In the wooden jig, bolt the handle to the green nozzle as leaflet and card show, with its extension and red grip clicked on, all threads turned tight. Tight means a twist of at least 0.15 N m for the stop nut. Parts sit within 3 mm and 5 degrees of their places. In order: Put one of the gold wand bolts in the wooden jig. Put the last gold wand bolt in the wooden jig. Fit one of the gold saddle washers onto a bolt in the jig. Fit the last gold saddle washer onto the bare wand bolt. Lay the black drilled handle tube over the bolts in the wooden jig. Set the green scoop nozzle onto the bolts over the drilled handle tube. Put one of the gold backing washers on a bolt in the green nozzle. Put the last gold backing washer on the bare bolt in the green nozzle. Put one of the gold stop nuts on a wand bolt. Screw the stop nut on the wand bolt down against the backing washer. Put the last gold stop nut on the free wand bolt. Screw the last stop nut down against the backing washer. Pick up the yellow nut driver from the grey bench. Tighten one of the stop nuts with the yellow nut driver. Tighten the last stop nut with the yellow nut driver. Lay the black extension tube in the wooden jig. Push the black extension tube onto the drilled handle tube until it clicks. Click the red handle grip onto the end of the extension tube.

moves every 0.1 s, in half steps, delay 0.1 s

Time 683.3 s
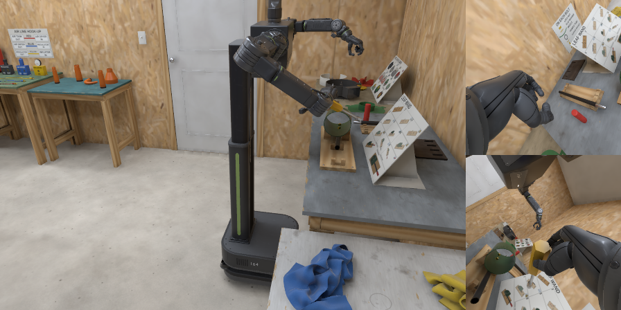C526 R589605581549567556514430571011t514525604i512560604m505538553r491536547l482535543e509548546 L663585733515598485429521568008t515475590i515446592m505464562r492466555l482467550e578550795

R462558419467526481500
R464558423464522483500
R466556423462520483500
R468558425460520485500
R470558425458520485500
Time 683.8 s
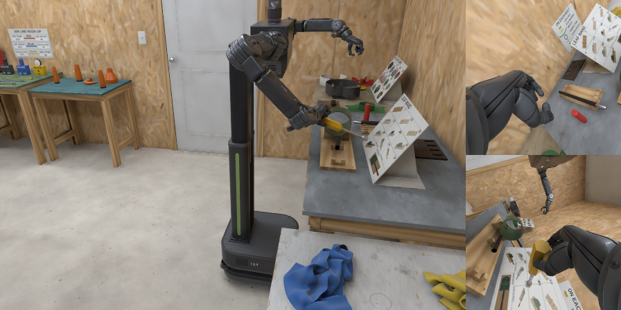C526 R582618563567568529519447582011t514525604i512561604m505538553r491536547l482535543e503546548 L663585733515598485429521568008t515475590i515446592m505464562r492466555l482467550e578550795

R470558427458514487500t502536480
R470556429456510489500
R472556431454508493500
R474556431454506493500
R474556431454506495500e504520496
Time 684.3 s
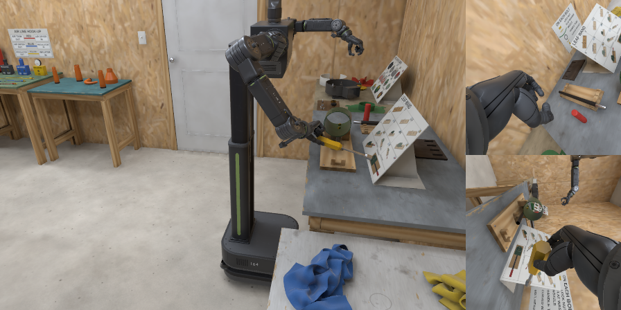C526 R576631546575566500524473593011t513525604i512561604m505538553r491536547l482535543e503548548 L663585733515598485429521568008t515475590i515446592m505464562r492466555l482467550e578550795

R472558429454504495500
R472556431452500497500
R472556431452496497500
R474558431452494499500e538520483
R476560433454492501500e550522483
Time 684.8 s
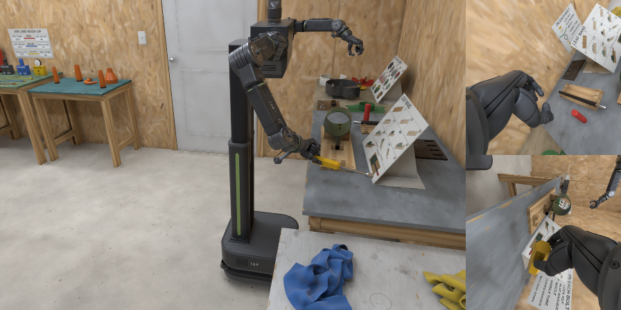C526 R571643530577559478524505597011t513526604i512561604m505538553r491536547l482535543e506552546 L663585733515598485429521568008t515475590i515446592m505464562r492466555l482467550e578550795

R478566439454492503500e558528482
R481570447456492503500
R485576462468494503500
R489574480e556560496
R494552494
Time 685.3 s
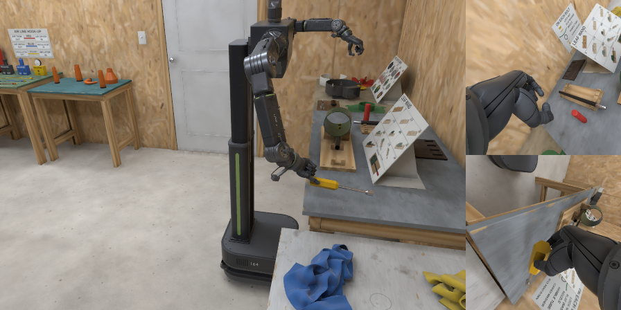C526 R567657516579551465518535592011t513526604i512561604m505538553r491536547l482535543e518559543 L663585733515598485429521568008t515475590i515446592m505464562r492466555l482467550e578550795

R496528502
hold
R498500504500502500500
hold
R498498502
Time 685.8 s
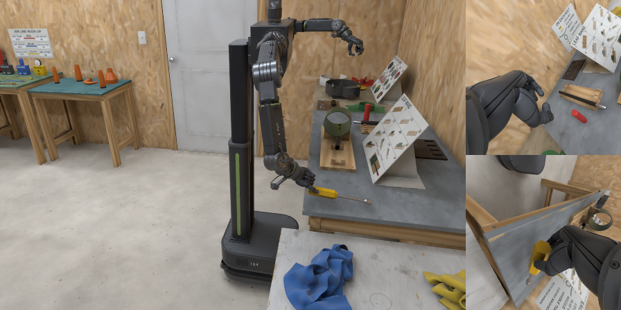C526 R566664516579550464517538591011t513526604i512561604m505538553r491536547l482535543e523565543 L663585733515598485429521568008t515475590i515446592m505464562r492466555l482467550e578550795

R498500500500500498500
R498506500498498496500
R500510500496496494500
R500512500494496494500t502535481i509454473
R500512502494496494500
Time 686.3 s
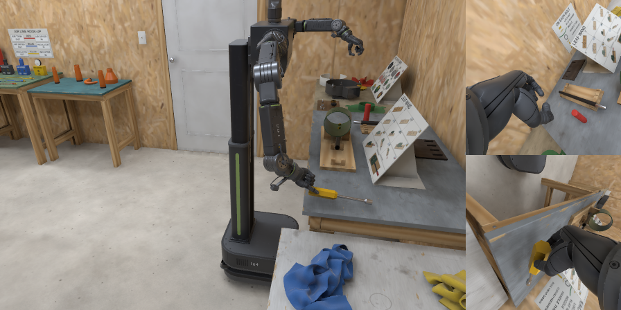C526 R566665515580549464517538591011t513526604i512561604m505538553r491536547l482535543e524567543 L663585733515598485429521568008t515475590i515446592m505464562r492466555l482467550e578550795

R500512502492496494500
R500512502494496494500
R500512500494496494500
R498512500494496494500t509535481
R498512500494496494500t511534482
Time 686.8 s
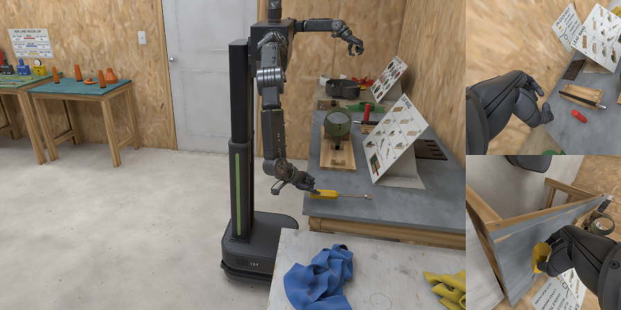C526 R567668515583544465516542590010t505526603i514561604m505538553r491536547l482535543e526571544 L663585733515598485429521568008t515475590i515446592m505464562r492466555l482467550e578550795

R500512500494496496500t513534482
R500512500
R500512502498500498500
R498512502
R498512502t508536480i508454473
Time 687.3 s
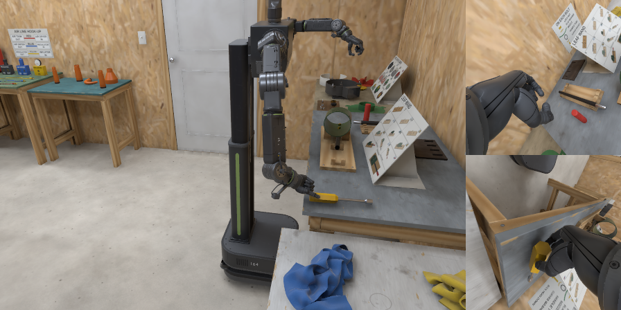C526 R567671515585541466515544588011t510526603i514561604m505538553r491536547l482535543e528575545 L663585733515598485429521568008t515475590i515446592m505464562r492466555l482467550e578550795

R498512500
R498510502
hold
R498498502
hold
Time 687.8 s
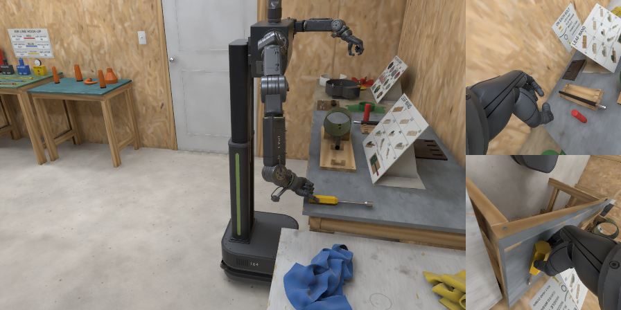C526 R567673515585540465515544588011t513525604i512560604m505538553r491536547l482535543e529578546 L663585733515598485429521568008t515475590i515446592m505464562r492466555l482467550e578550795

hold
hold
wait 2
Rt504533483i508458478
Rt501516494i503479494
Rt500499500i499500500
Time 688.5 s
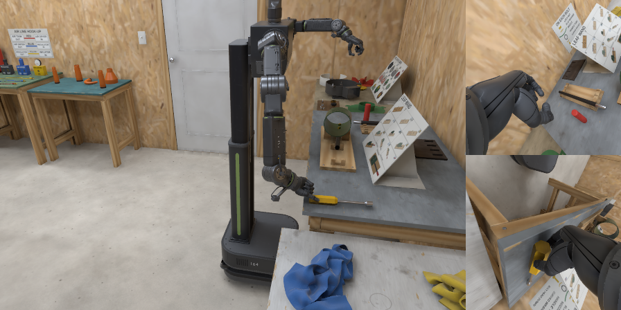C526 R567673515585540465515544588011t513525604i512560604m505538553r491536547l482535543e529578546 L663585733515598485429521568008t515475590i515446592m505464562r492466555l482467550e578550795

Ri500502500
Rt500500499i500503500
Rt500499500i500502500
Rt500497500i500503500
Rt500486500i500510500m500499504r500499504l500500502
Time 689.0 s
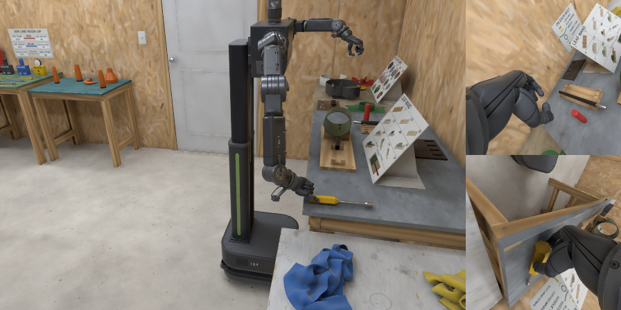C526 R567673515585540465515544588016t513522604i512563604m505538553r491536547l482535543e529578546 L663585733515598485429521568008t515475590i515446592m505464562r492466555l482467550e578550795

Rt500488501i501509501m500498506r500499503l500499502
Ri501505501m500499506r500498506l500498505
Rt500497500m500500505r500500503l500499503
Rm500501503r500501503
Ri501503500m500500503r500500502l501500501
